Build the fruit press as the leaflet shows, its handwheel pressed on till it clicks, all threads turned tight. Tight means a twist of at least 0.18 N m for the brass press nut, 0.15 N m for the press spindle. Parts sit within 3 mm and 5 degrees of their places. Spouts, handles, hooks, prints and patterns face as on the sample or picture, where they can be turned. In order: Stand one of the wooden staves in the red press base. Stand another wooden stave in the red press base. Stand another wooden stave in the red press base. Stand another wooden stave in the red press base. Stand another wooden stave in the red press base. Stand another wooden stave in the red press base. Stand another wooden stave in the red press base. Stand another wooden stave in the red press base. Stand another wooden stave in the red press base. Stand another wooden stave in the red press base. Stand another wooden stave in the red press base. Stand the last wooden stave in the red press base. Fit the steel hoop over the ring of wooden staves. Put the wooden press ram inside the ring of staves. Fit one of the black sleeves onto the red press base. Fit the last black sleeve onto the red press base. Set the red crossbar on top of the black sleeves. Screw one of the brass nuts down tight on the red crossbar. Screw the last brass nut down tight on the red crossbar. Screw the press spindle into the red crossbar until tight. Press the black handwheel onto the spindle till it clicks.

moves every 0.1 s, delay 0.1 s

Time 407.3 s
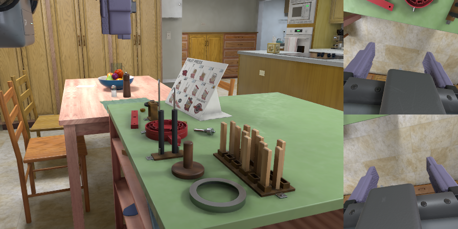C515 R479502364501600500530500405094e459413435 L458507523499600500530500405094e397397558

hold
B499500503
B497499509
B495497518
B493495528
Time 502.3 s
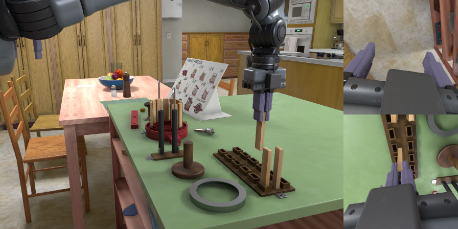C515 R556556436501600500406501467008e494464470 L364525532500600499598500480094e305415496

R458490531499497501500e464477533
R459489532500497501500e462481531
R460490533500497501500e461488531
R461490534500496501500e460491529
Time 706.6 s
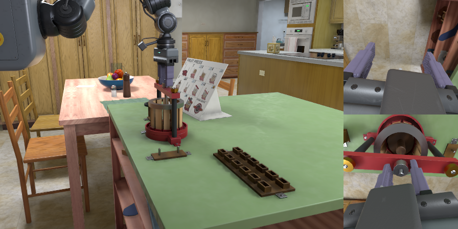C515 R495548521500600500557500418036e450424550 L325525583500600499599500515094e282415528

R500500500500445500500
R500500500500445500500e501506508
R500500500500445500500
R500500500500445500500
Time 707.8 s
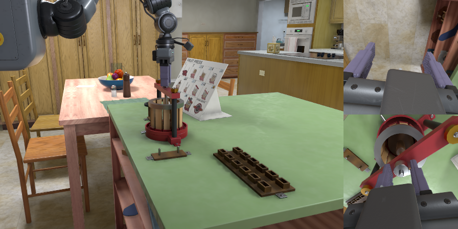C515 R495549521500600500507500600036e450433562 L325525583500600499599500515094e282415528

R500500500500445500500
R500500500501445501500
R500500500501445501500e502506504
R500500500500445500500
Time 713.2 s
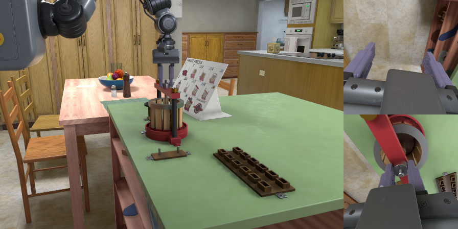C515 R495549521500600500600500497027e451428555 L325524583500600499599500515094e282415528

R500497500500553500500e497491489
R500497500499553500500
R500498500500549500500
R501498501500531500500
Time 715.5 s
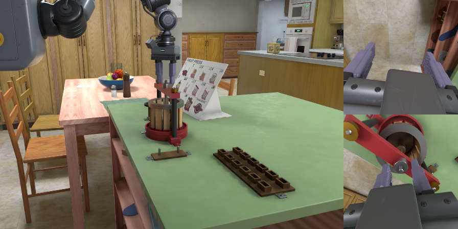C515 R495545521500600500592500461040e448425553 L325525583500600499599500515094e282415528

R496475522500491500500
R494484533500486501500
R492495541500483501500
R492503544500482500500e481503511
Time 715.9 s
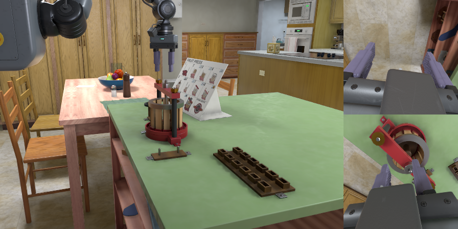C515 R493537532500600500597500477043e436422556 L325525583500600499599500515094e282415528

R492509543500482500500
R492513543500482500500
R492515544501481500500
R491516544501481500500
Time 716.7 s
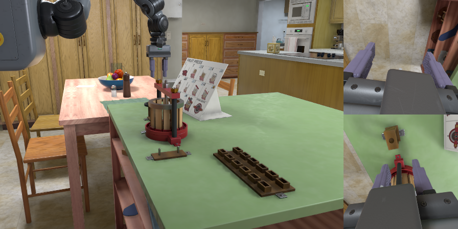C515 R486549571500600499595500532043e426431570 L325525583500600499599500515094e282415528

R492517543500481500500e497516514
R492517544500482500500
R492518544501482500500
R492518543501481500500
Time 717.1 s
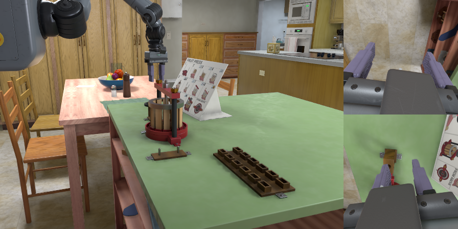C515 R483556590500600499582500557043e425438576 L325525583500600499599500515094e282415528

R492518543500481500500
R492519544500482500500
R492520544501482500500
R492521543501481500500
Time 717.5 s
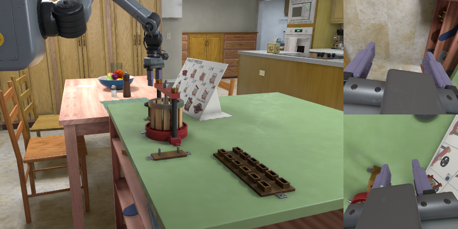C515 R479565610500600499562501578043e424447582 L325525583500600500599500515094e282415528

R492522543500481500500
R492524544500482500500
R493526542501483500500e504539514
R495529537501484500500e502544513
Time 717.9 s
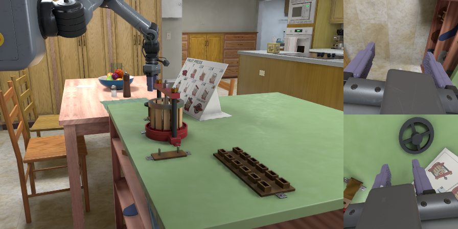C515 R476575629500600499538501593043e426460588 L325525583500600500599500515094e282415528

R495527527501488500500e504538509
R497520515501494500500e503526505
R500512506501498500500e500517503
R500505502
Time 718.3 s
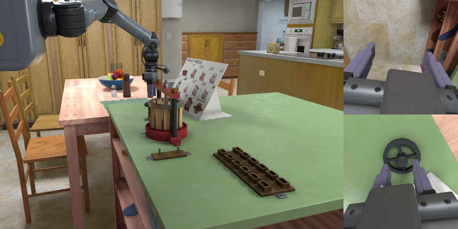C515 R474585639500600499524501597043e428476592 L325524583500600500599500515094e282415528

hold
R500499500500500500500
hold
R501502500
R501505500500499500500
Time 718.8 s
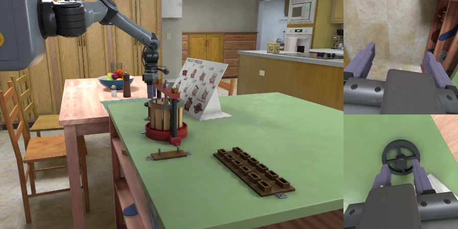C515 R474586639500600500523500597043e427478593 L325525583500600499599500515094e282415528

R501510499
R501516499e500516502
R501517499e500518502
R500512500e500513501
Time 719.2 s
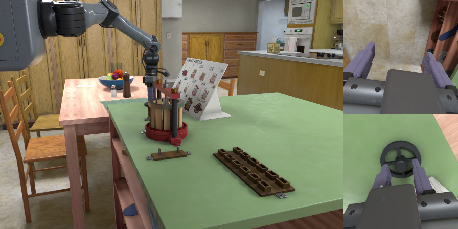C515 R475590639500600500522500597043e428482593 L326524583500600500599500515094e282415528

R500507501
hold
hold
R500501499500500500460
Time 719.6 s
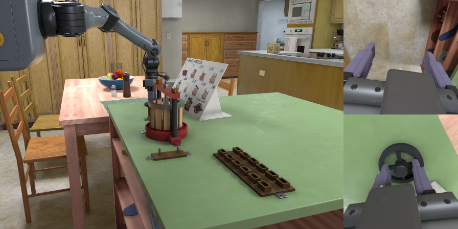C515 R475594639500600500522500597043e428486593 L326525583500600499599500515094e282415528

R500501499500500500460
R500501499500500500460
hold
R500500500499500500465
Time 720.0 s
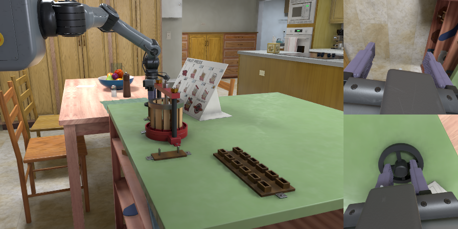C515 R475594639500600500522500597027e428486593 L325525583500600499599500515094e282415528

hold
R500498500
R500493498
R500485495501499500500
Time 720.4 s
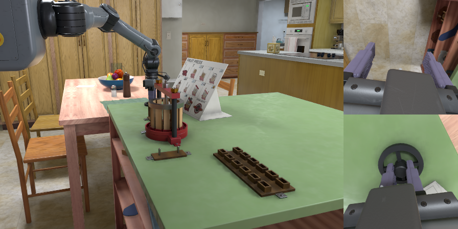C515 R475593639500600499523501597023e428486593 L325525583500600499599500515094e282415528

R503475485500497500500
R504468473500496500500
R505466464500496500500
R506467459499495500500
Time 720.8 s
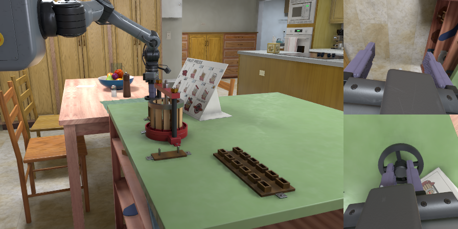C515 R476582630500600501518499598023e423477593 L326525583500600499599500515094e282415528

R507469456499495501500
R507470454499494501500
R507472453499494500500
R507474453499494500500
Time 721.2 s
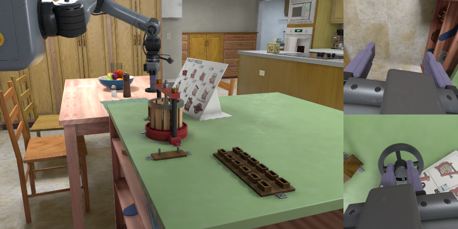C515 R479568611500600500510500600023e415467591 L326525583500600499599500515094e282415528

R508474452499494500500
R508475452499494501500
R507476452499494501500
R508476452499494500500
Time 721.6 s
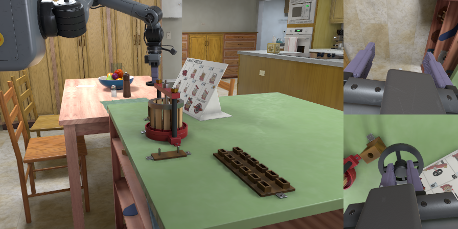C515 R482557590500600500501500600023e413460589 L325525583500600499599500515094e282415528

R508476452500494500500e508482493
R508476451500494500500e513472487
R508477451499494501500e515473487
R508477451499494501500e516482490
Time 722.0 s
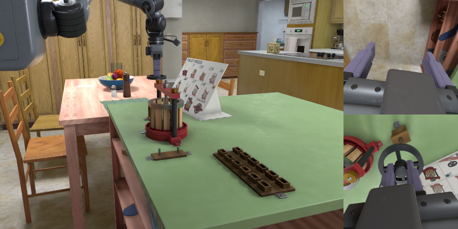C515 R485546569500600501492499600023e416452585 L325525583500600499599500515094e282415528

R508478451499494500500e517487491
R507479451500494500500
R508480450500493500500
R508482449499493500500
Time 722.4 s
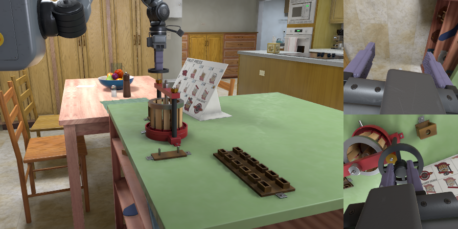C515 R488536547500600501483499598023e424445581 L325525583500600499599500515094e282415528

R508486449499494500500
R508491449500494500500
R508501455500494501500
R506510464499495500500
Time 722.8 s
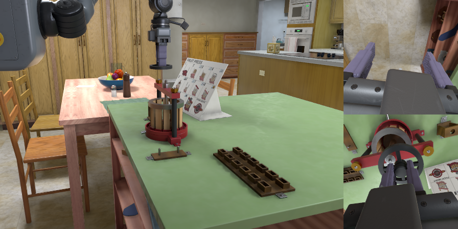C515 R491531525500600501473500596023e437441575 L325525583501600499599500515094e282415528

R504515478499497500500
R501515490
R501509497
R500503500
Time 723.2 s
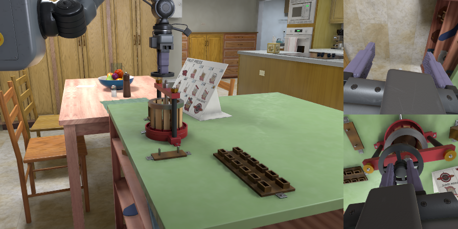C515 R493537516500600500470500595023e449444572 L325525583500600499599500515094e282415528

hold
hold
R503501505
R506502510501500499500
R507503511
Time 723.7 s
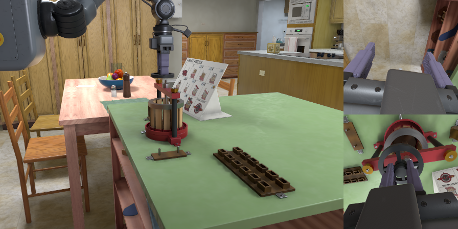C515 R493538517500600500470500595023e449444572 L325525583500600499599500515094e282415528

R506505509500499499500
R503507505
R501508502
R500508500
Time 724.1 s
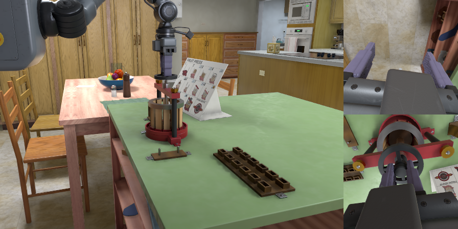C515 R496540521501600500469500595023e448445573 L325525583500600499599500515094e282415528

R500506500
hold
R500501500
hold
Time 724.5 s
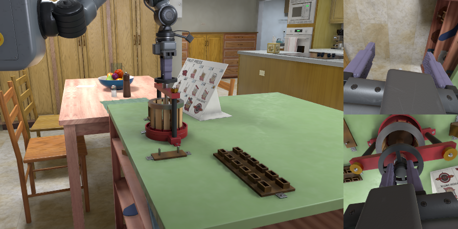C515 R496543521501600500469500595023e449446574 L325525583500600499599500515094e282415528

hold
R500502500
R500504500
R500506500
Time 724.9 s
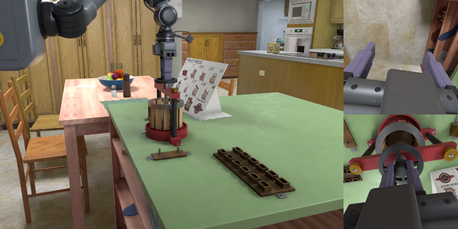C515 R496543521501600500469500595023e450446574 L325525583500600499599500515094e282415528

R500508500
R500510500
R500513500
R500515500
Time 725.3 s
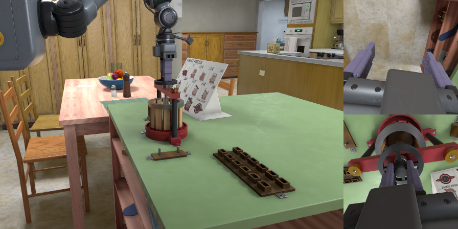C515 R496544521501600500469500595023e451447574 L326525583501600500599500515094e282415528

R500517500
hold
hold
R498501499500500500500
hold
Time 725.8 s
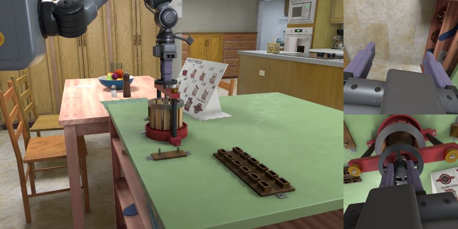C515 R496544521500600500469500595023e451447574 L326525583501600499599500515094e282415528

L500499500
L500500500
hold
R499500499
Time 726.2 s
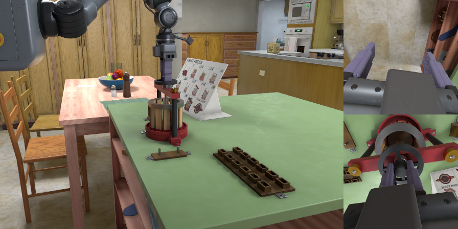C515 R496544521501600500469500595023e451447573 L326525583500600500599500515094e282415528

R499499499
hold
hold
R498499499500501500513
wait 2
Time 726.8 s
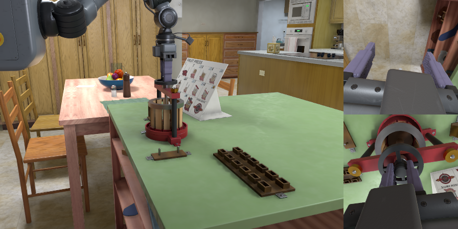C515 R496544521501600501469500595023e451447573 L326525583500600499599500515094e282415528

hold
R499499500
hold
R501497500
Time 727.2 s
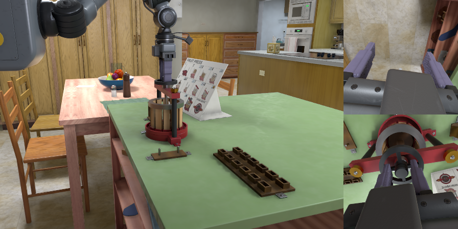C515 R495544521501600500470500595036e450447573 L325525583500600499599500515094e282415528

R501492500
R504484500500500500540
R509475498500500501540
R517471496500500501540
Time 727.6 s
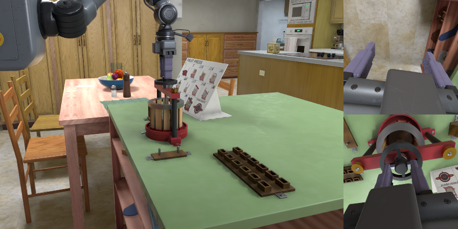C515 R496540521501600500470500595036e449445573 L325525583500600499599500515094e282415528

R527471494500500500540e508485484
R535475492500500500540e512477474
R540481491500500500540e517479470
R540486492500500500532
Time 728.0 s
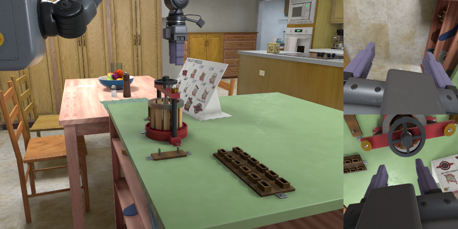C515 R507528518500600500470500595062e452438565 L325525583500600499599500515094e282415528

R536491492
R528495494
R518500496
R509503498
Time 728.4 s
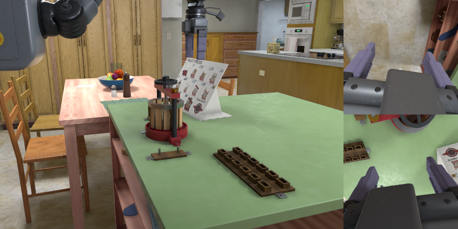C515 R522523515500600500470499595094e461435555 L326525583501600499599500515094e282415528

R503502500
hold
hold
hold
hold
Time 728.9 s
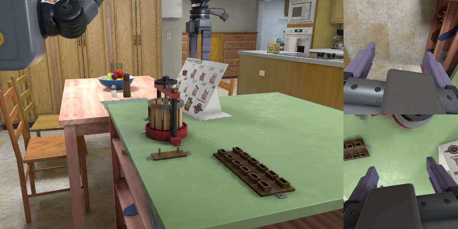C515 R525524514500600500470500595094e463435554 L326525583500600499599500515094e282415528

hold
hold
R500500501
hold
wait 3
